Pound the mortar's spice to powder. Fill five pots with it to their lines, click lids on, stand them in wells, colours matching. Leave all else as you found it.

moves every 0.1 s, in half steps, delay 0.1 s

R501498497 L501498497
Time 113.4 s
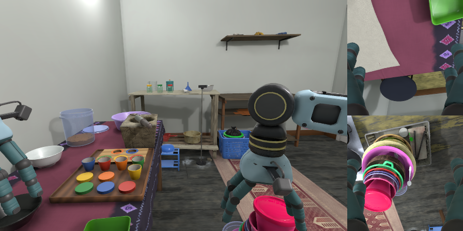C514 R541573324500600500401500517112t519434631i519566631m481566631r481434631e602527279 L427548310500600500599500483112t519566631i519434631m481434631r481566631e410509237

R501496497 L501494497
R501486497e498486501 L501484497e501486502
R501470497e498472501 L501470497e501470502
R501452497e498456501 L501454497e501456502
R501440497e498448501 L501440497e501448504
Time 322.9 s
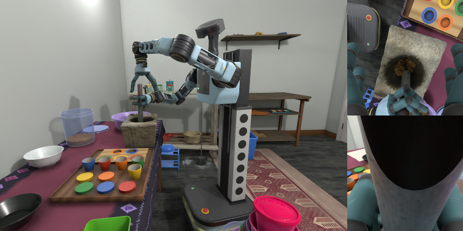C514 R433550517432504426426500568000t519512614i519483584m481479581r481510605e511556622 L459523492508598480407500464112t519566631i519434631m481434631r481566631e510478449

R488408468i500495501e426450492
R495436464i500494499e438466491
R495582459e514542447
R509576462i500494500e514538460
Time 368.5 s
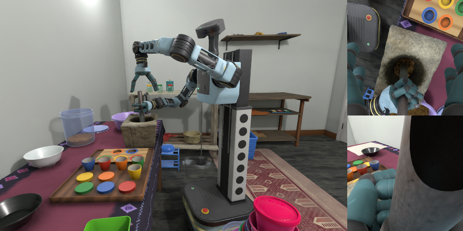C514 R435553518432505426426501568000t519512614i519483584m481479581r481509606e512557623 L460522492507598480407500464112t519566631i519434631m481434631r481566631e510478449

R472546473i500494499m500500507e500532456
R485600467e525556446
R497454463i500495501r500509488e462492472
R508404460i500494500e439466488
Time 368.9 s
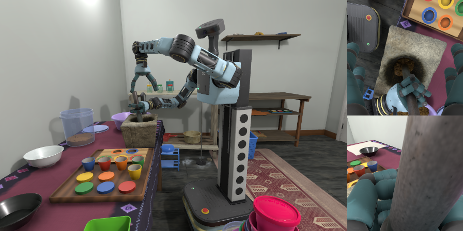C514 R431554513432506427426501568000t519512614i519483584m481480581r481510605e510559617 L460522492507598480407500464112t519566631i519434631m481434631r481566631e510478449

R507536458i500494499e505528458
R519596460m500499506r500509488e535548457
R528456468i500495501e474492485
R533328479i500494499m500499505e420434511
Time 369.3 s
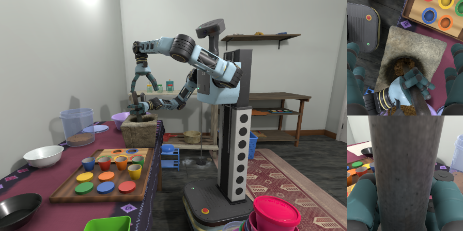C514 R432554506432506427427500568000t519512614i519483584m481480581r481511604e509562612 L460522492507598480407500464112t519566631i519434631m481434631r481566631e510478449

R528328489m500498505r500508488e419430516
R523404495m500497504e451454512
Ri500495501m500497503e479478507
R506482500i500496501m500496502e489488504
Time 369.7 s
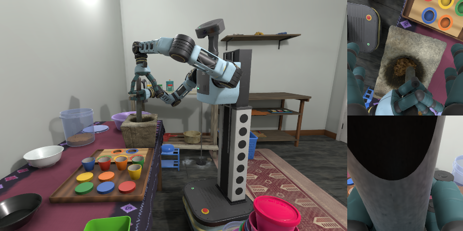C514 R436533505432505427427500568000t519512614i519483584m481480581r481511605e500554613 L460523492507598480407500464112t519566631i519434631m481434631r481566631e510478449

Rm500495501e491490505
Re491490505
R504494499m500495500e489490504
R504494499505500496500m500494500e489490504
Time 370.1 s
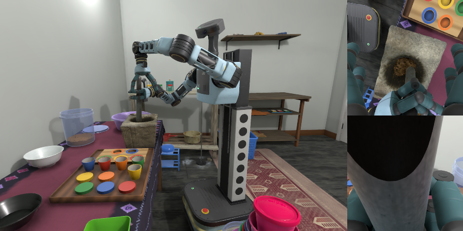C514 R435533505432504426426500568000t519512614i519483584m481480581r481510605e500554613 L459523492508598480407500464112t519566631i519434631m481434631r481566631e510478449

R507558496e523522499
R514688491503500497500e596582473
R530694490e608584476
R542512499m500495501e518508509
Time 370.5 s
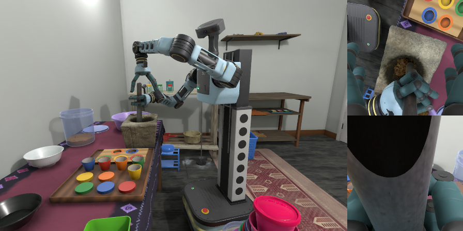C514 R436553504432504426426500568000t519512614i519483584m481479581r481510605e511563610 L460523492508598480407500464112t519566631i519434631m481434631r481566631e510478449

R549412507m500496502e468464531
R542524514m500497504e534506521
R541600523e570528515
R529476531m500498505e498476540
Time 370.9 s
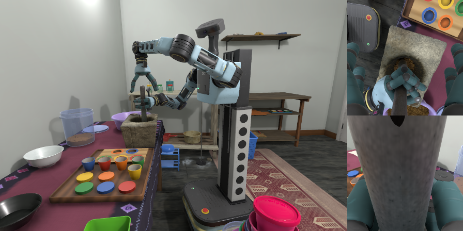C514 R443555506432505426426500568000t519512614i519483584m481479581r481510605e516564613 L460523492508598481407500464112t519566631i519434631m481434631r481566631e510478449

R522396537m500498505e453440557
R510514539e517486539
R508610537505500496500m500499506e565518519
R496500535e497472537
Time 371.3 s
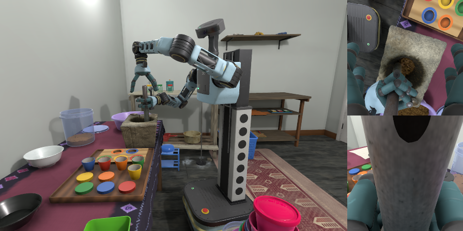C514 R444554512432504426426500568000t519512614i519483584m481479581r481510605e518562619 L459523492508598480407500464112t519566631i519434631m481434631r481566631e510478449

R490388533e431420554
R475486533m500499506r500509488e475466533
R476612529m500499506r500509488e541522495
R476554516e504500505
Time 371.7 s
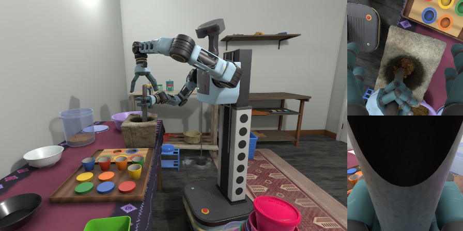C514 R441553517432504427426500568000t519512614i519483584m481480582r481510605e517559623 L459523492508598480407500464112t519566631i519434631m481434631r481566631e510478449

R477386505m500498505e417420529
R471426501r500509488e427440521
R463576497m500497503r500509488e504522473
R473596488r500509488e510534467
